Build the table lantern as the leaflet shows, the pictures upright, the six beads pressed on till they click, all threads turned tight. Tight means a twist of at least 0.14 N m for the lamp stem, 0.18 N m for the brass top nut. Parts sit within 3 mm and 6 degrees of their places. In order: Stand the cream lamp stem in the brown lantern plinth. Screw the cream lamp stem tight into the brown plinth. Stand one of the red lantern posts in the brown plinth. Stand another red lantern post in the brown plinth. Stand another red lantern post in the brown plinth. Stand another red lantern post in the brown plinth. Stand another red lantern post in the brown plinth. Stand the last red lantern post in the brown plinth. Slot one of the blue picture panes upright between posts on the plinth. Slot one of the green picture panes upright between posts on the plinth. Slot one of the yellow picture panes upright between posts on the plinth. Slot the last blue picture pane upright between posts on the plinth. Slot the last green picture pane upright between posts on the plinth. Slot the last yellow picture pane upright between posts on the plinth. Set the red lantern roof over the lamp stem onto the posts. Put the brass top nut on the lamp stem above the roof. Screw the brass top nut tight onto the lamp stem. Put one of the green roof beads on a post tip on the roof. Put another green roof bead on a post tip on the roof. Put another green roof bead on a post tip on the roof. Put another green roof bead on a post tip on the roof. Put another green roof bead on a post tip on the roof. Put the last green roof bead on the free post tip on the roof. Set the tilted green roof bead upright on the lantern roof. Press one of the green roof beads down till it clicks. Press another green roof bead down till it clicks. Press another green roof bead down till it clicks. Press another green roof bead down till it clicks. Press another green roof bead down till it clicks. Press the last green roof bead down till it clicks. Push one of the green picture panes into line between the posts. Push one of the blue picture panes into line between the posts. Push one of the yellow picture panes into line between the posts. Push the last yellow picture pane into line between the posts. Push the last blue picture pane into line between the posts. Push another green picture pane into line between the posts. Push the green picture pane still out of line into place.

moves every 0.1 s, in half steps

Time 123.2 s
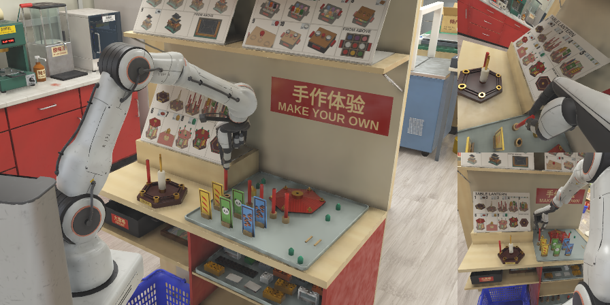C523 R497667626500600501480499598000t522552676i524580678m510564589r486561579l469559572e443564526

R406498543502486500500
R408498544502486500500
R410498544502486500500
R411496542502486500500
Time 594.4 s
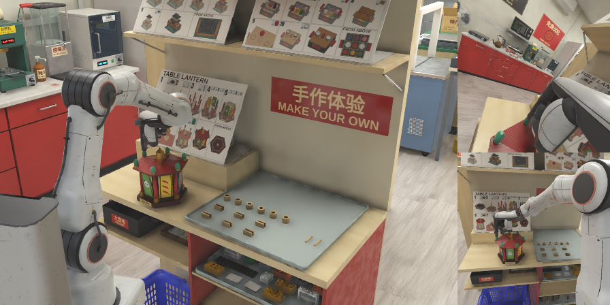C523 R428664648476594525459467585000t530562614i524569677m509562606r486557594l469555585e423577519

R498488491
R494478477i499500500
R491478451i500499500
R487488426
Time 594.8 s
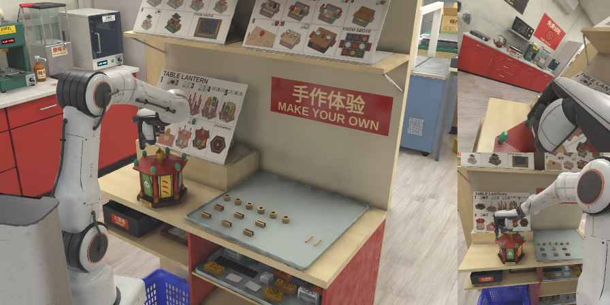C523 R426660643476594524458468585000t530562614i524569677m509562606r486557594l469555585e421576513

R486496420
R487500428
R493508452
R498518479
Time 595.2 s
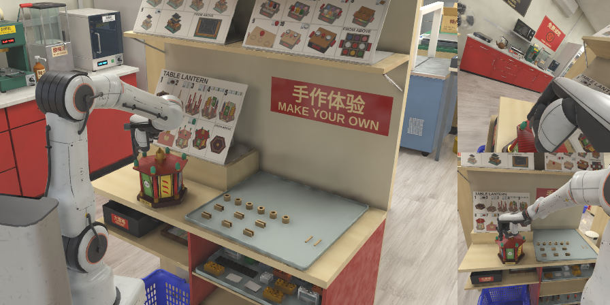C523 R424661628477594525459467585000t530562614i525567677m509562606r486557594l469555585e415574501

R501524494
R502522498
R504522499
R504530499i500501500
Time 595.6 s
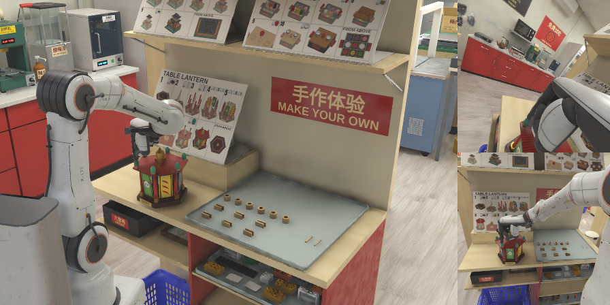C523 R424663628476594525458467585000t530562614i525567677m509562606r486557594l469555585e416574502

R502532498i500502500
hold
Ri499503501
Ri499504501
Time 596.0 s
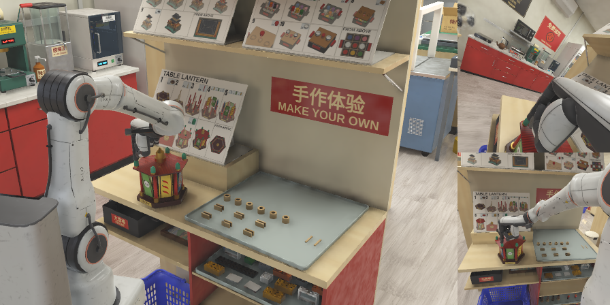C523 R424664628476594525459467585000t530562614i525567676m509562606r486557594l469555585e416574502

hold
R500522498i499504501
R500510498i499505502
R498490498i499505502
R498468500i499503501
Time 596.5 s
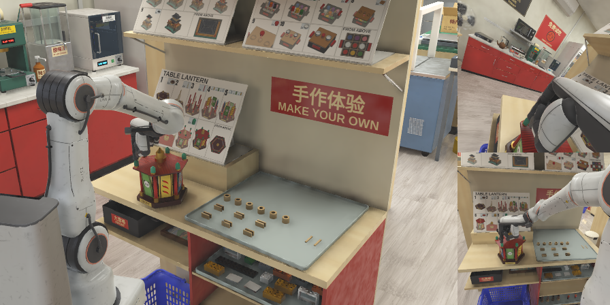C523 R424663627476594524458468585000t530562614i524570677m509562606r486557594l469555585e416574501

R498458502i500501500
R500464498i500498499
R500480498
R500488500i500498499
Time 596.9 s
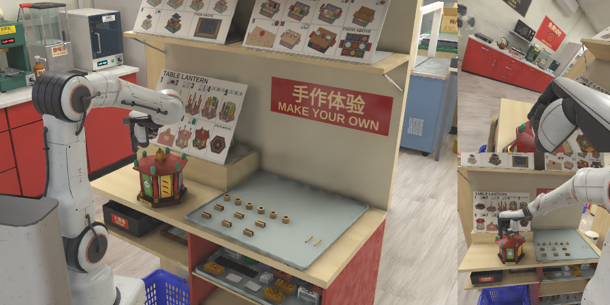C523 R424656627477594524458468585000t530562614i524569677m509562606r486557594l469555585e415573499

R500494500i500499500
hold
Ri500499500
hold
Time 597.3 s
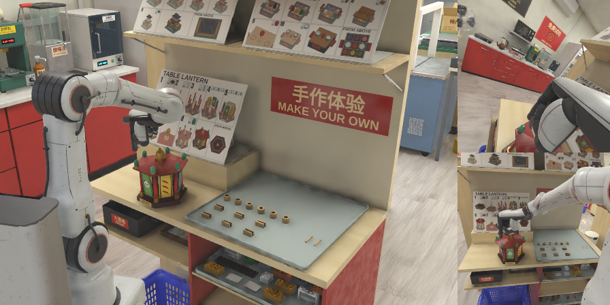C523 R424655628476594524458468585000t530562614i524568677m509562606r486557594l469555585e415573499

hold
R500494498
R500484498i500501500
R500478498
R500478498
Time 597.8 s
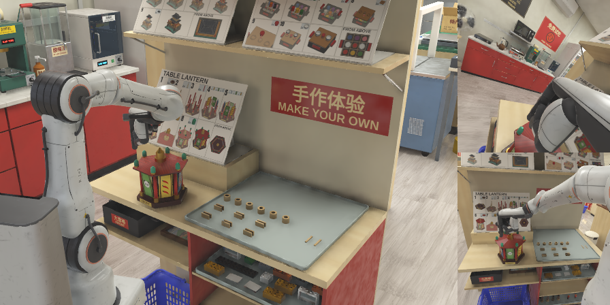C523 R424653627476594524458468585000t530562614i525565676m509562606r486557594l469555585e414573498

R500484498i500502501
R500492500
R500496500
Ri499502501
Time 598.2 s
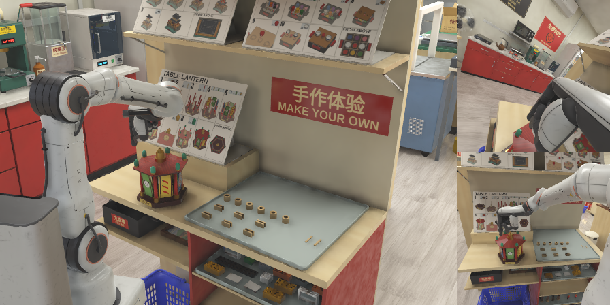C523 R424650628476594524458468585000t530562614i525566676m509562606r486557594l469555585e414573498

hold
hold
Ri500501501
Rt499501512i499514504m500500507r500499502
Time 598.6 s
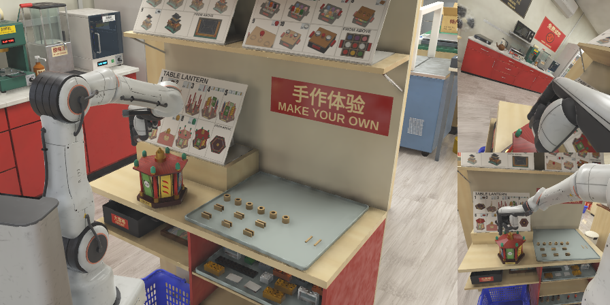C523 R424650628476594524458468585000t530562615i524570677m509562606r486557594l469555585e414573498

Rt497487544i499537506m499506532r499499522l501497509
Rt493451560i501564502m497539561r497519559l500503540
Rt493426542i504560497m497571559r496563572l494540565
Rt495440514i506538495m499576532r498582549l487585549
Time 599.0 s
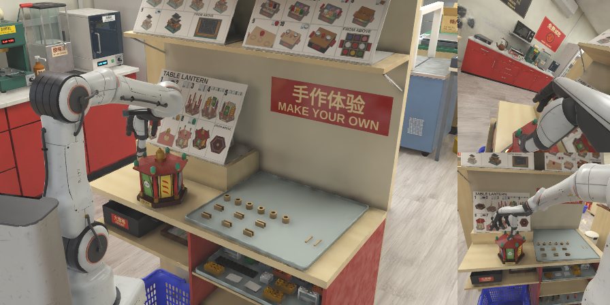C523 R424651628476594524458468585105t522501678i526637680m505618677r482599670l462577648e414573498

Rt499472499i505518496r500561515l492577517
Rt500491498m500518499r501527499l499541493
Rr500515498l502516492
R502494498i500503499l501513494
